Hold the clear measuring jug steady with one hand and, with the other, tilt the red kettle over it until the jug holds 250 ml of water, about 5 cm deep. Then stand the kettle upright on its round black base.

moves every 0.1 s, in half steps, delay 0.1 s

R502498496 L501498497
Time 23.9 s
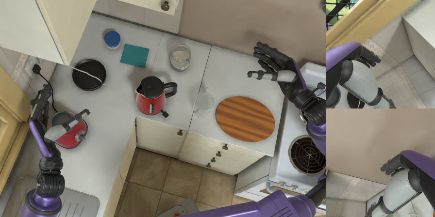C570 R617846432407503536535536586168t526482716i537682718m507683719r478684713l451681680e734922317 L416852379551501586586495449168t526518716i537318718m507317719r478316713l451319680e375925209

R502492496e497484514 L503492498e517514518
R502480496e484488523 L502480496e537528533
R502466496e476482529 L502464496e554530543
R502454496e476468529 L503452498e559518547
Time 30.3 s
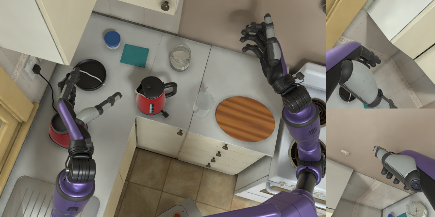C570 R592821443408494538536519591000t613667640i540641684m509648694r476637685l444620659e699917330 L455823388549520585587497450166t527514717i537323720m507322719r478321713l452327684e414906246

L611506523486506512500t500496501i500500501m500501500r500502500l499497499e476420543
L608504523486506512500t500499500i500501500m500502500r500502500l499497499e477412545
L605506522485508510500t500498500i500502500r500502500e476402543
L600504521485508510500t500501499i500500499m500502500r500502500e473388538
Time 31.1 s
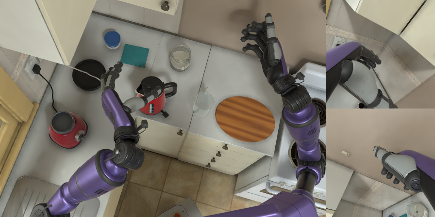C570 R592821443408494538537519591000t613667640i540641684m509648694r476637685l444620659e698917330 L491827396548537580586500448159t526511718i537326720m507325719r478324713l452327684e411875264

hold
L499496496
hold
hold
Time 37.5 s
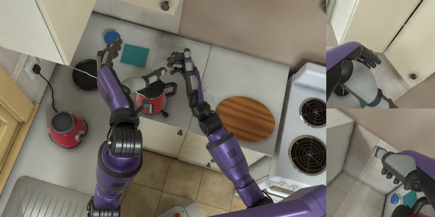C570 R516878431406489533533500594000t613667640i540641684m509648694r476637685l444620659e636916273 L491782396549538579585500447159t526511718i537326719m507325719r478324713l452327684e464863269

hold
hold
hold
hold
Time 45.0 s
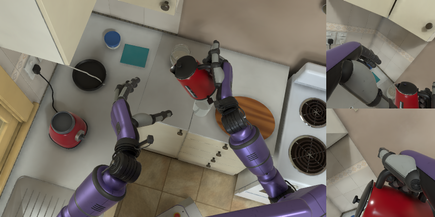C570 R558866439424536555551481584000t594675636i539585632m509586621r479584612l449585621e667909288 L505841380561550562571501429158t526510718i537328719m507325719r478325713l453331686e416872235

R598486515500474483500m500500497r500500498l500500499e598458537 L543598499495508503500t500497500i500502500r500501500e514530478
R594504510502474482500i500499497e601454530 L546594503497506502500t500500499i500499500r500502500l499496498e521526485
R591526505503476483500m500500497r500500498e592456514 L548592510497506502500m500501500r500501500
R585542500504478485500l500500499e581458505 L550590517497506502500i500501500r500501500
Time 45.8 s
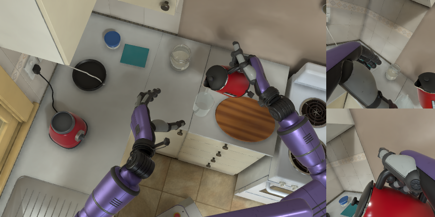C570 R589884439417547530514467593000t594675636i538582629m509583619r479583609l449585619e716885285 L526881386565556551562500421152t526507717i537329719m507329719r478328713l453332686e427883231

R539554486499492488500m500500497e549442537 L553584524499502503500i500501500m500501500r500501500
R526534489497494488500r500500498l500500499e526458541 L553584524499502503500t500498500r500501500
R513510494i501500497m500500497e504478541 L553584524499502503500i500501500m500501500r500501500
R505498497i501500497e490494538 L553584524499502503500i500501500m500502500r500502500l500501500
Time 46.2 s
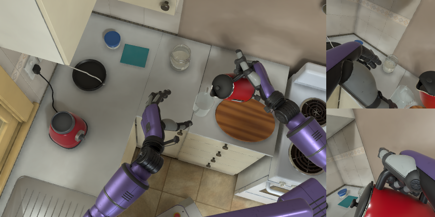C570 R595894437417549526509465593000t594675636i538580627m509582617r479582608l449585618e726874286 L538900392566558548558501418149t526505717i537330719m507330719r478329712l452329685e437887234

R501492497496500491500m500500497r500500498l500500499e483504536 L551584525499500503500i500501500
Ri500500497e483502536 L553582524499500503500t500499500i500502500m500502500
R502492496496500491500i500500497m500500497 L553578524499500503500i500501500l500502501
R504492495495500489500i500500497r500500498l500500499 L549572522498500504500
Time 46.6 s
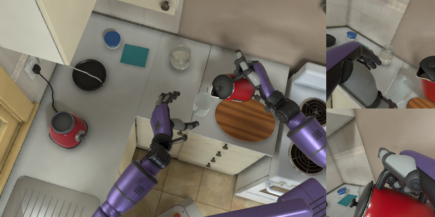C570 R595894437418550526509465593000t594675636i539579625m509581616r479582607l449585617e726875286 L549918399568559544555500416146t526504717i536332719m507332719r478331712l452331685e448889237

Ri500500497m500500497 L537556516498500504500
R501490494i500500497 L524536510l500499500
Ri500500497m500500497r500500498l500500499 L509514503l500499500e520494515
R501490494497500492500 Ll500499500
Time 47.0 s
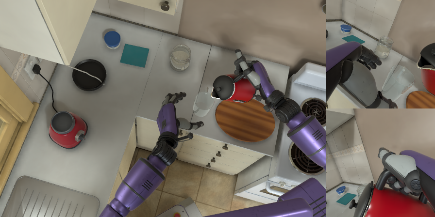C570 R595894437418551526508466594000t594675636i538578623m509580615r479581606l449585616e726875286 L555929401568560543553500415146t526504717i536332719m507332719r478331712l452331686e455890239

Ri500500497 L499494496
Rm500500497l500500499
R502492496496498491500i501500497r500500498
Ri501500497
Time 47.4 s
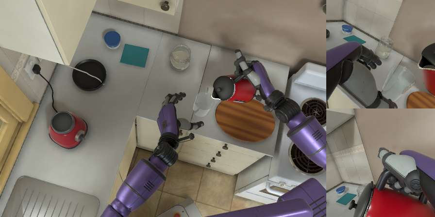C570 R595894437419552526508466594000t594675636i538577622m509579614r479580606l448586615e726875286 L555928401567560544555500416146t526504717i536332719m507332719r478331712l452332687e455890239

R502492496497500492500t501499500m500501497l500500499
Rt506498501i500500497r500500498
Rt511496502
Rt514494503i500500497m500501497l500500499
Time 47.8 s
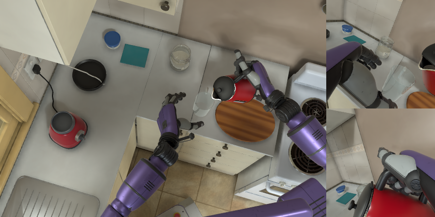C570 R595894437419552526508466594000t601673637i539576621m509579613r479580605l448586614e726875286 L555928401567560544555500416146t526504717i536332719m507332719r478331712l452332687e455890239

Rt512495502r500500498
Ri500500497
Rm500501497l500500499 L503498498t500499500i500502500m500502500r500502500l499499500
L511498502e501482526
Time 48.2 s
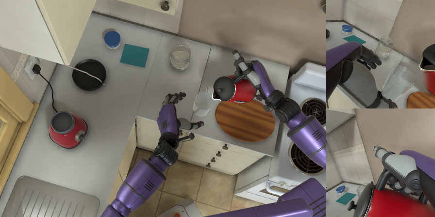C570 R595894437419552526508466594000t613667639i538576620m509579613r479579604l448586613e726875286 L555928402567561544555500416145t526504717i536333719m507333719r478331712l452332687e455890239

Rr500501498 L522502507t500498500i501500500m500501500r500505500l500502501e502472538
Ri501500497m500501497l500500499 L532506512500502500500t500494501i500501500m500501500e507464549
L539508517t500496500i500502500m500503500l500499500e515460553
L544508518t500495500i500505500m500505500r500504500l500503501e520458557
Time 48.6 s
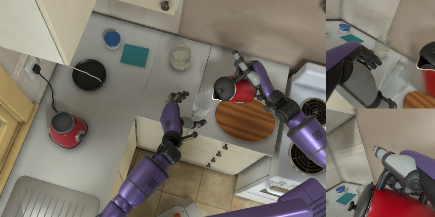C570 R595894437419552526508466594000t613667639i539575620m509578612r479579604l448586612e726875286 L561930405568560543554500416138t526499718i537335719m507335719r478336712l452334687e457886245

Ri500500497l500500499 L541506518t500496500i500505500m500505500r500506500l500505502e521456556
Rm500501497 L537504516t500495500i500505500m500505500r500506500l500505502e520456554
L529502514t500495500i500505500m500505500r500506500l500504501e518458548
R501490494494498492500l500500499 L522500511t500496500i500505500m500505500r500505500e518462541
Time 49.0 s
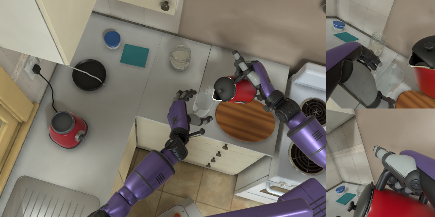C570 R595894437419552526508466594000t613667639i539575620m509578612r479579604l448586611e726875286 L569932409568560543554500416126t527493718i537341719m507341719r479343712l452342691e461879254

Rr500500498 L517498508t500495500i500505500m500505500r500505500l500502501e515466536
L514496503i500505500m500505500e512470531
Rl500500499 L507498500t500498500i500501500m500501500e508476526
Lt500494500i500503500m500502500e507482517
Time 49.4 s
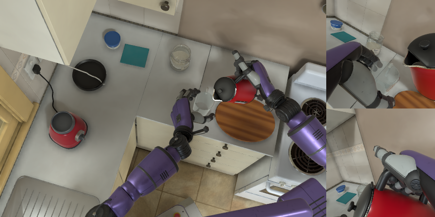C570 R595894437419553525508466594000t614667639i539575620m509578612r479579603l448586610e726874287 L572932411567560543554500416116t527489718i537347719m507347719r479348712l452345691e462875258

Rm500501497r500501498 L501498497500500500500t500498500i500501500m500501500
Rl500500499 Lt500495500i500504500m500502500
Lt500501500i500502500m500502500r500501500l499500500
hold
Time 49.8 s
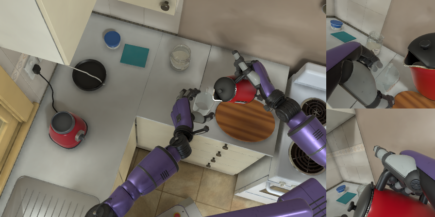C570 R595894437419553525507466594000t614667639i539575620m509578612r479579603l448586609e726874287 L572932411567560543554500416109t527485718i537350719m507349719r479348712l452345691e462875258

Rl500500499 Lt500496500i500505500m500505500r500505500l500504500
Lr499505500
Li500505500m500505500r499505500l500504500
Lt500496500i500505500m500505500r500505500l500504500
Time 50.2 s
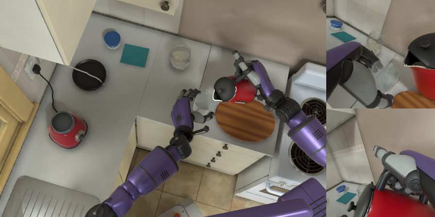C570 R595894437419553525507466594000t613667639i539575619m509578612r479579603l448586609e726874287 L572932411567560543554500416101t527481718i537355719m507354719r478353712l452349691e462875258

Rl500500499 Lt500496500i500505500m500505500r500505500
Rm500501497 Lt500496500i500505500m500505500r500505500l500503500
Lt499496500i500505500m500505500r500505500l500503500
Lt499496500i500505500m500505500r500505500l500503500
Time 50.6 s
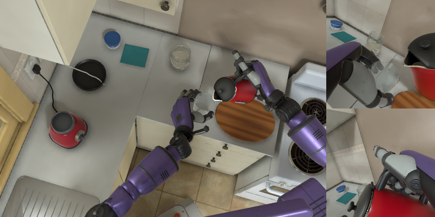C570 R595894437419553525507466594000t613667639i539575619m509578612r479579603l448586609e726874287 L572932411567560543554500416090t527476718i536361719m507360719r478360712l452354692e462875258

Lt500496500i500505500m500505500r500505500l500503500
Ri500500497 Lt500501500i501500500m499505500r500505500l500503500
Lt500499500i500501500m499500500r500505500l500506500
Lt500494500i500502500l500507500
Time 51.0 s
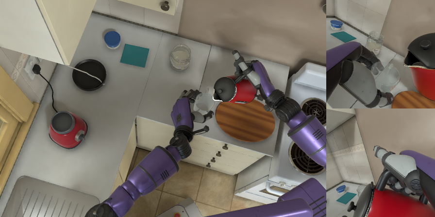C570 R595894437419553525507466594000t613667639i538575619m509578612r479579603l448586608e726874287 L572932411567560543554500416087t526477718i537363720m507364719r478366712l452359692e462875258

Lt501490499i500505499m500500499
Lt501489499m501502499
Rl500500499 Lt500490499i500507499m501504499r500501500l500502500
hold
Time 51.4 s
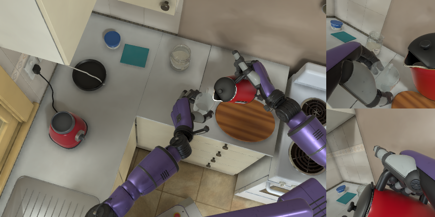C570 R595894437419553525508466594000t614667639i538574619m509578612r479579603l448586608e726874287 L572932411567560543554500416084t527474718i537364719m507363719r478368713l452365692e462875258

Lm500504500
hold
hold
R496494501498498489500
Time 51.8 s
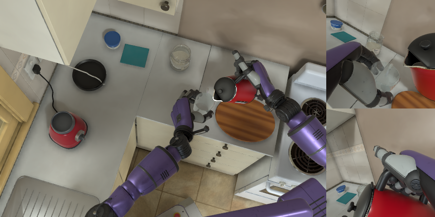C570 R595894437419553525508466594000t614667639i538574619m509578612r479579603l448586608e726874287 L572932411567560543554500416084t526474718i537364719m507364719r478368713l452366692e462875258

R487492506501496487500
R484490509503494483500m500501497
R484488509504494481500
R485488506505494479500
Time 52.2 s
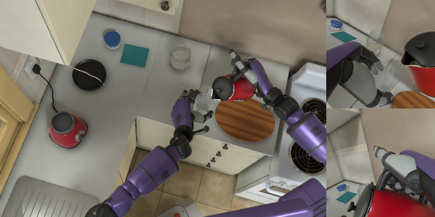C570 R592894440421556524502462593000t614667639i538574619m509577612r479579603l448586608e727871293 L572932411567560543554500416084t526474718i537364719m507364719r478368713l452366692e462875258

R483488504507494478500
R483488504505494479500
R483488507505496479500
R485488506505496482500
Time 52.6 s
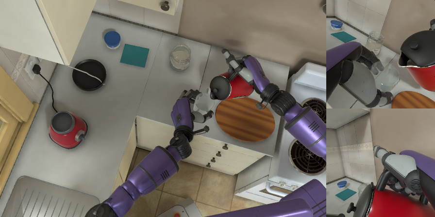C570 R588894442425562525494457590000t614668639i538574619m509577611r479579603l448586608e726869299 L572932411567560543554500416084t526474718i537364719m507364719r478368713l452366692e462875258

R486488505504496485500
R494490502 L501496494
hold
R504492495499500491500
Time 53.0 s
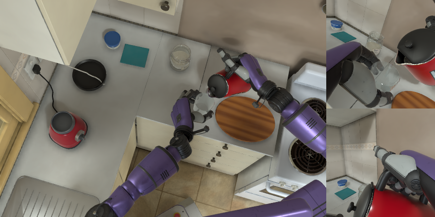C570 R585894444427563525491454589000t614668639i538574619m509577611r479578603l448586608e725868302 L572932411567560543554500416084t526474718i537364719m507364719r478368713l452366692e462875258

R504490495
hold
hold
hold
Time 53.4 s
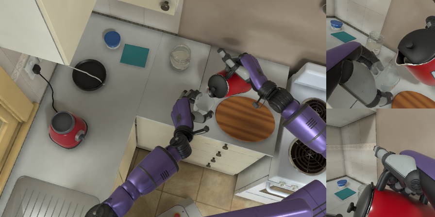C570 R586894444427563525491454588000t614668639i538574619m509577611r479578603l448586608e725868302 L572932411567560543554500416084t526474718i537364719m507364719r478368713l452366692e462875258

R500490493
hold
hold
hold
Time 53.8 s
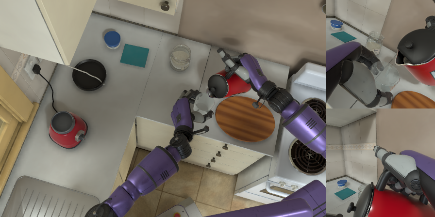C570 R585894443427563525491454588000t614668639i538574619m509577611r479578603l448586608e725868302 L572932411567560543554500416084t526474718i537364719m507364719r478368713l452366692e462875258

hold
hold
hold
hold
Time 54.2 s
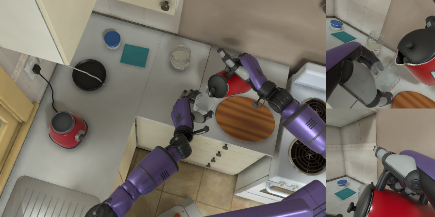C570 R585894443427563525491454588000t614668639i538574619m509577611r479578603l448586608e725868302 L572932411567560543554500416084t526474718i537364719m507364719r478368713l452366692e462875258

hold
hold
hold
hold
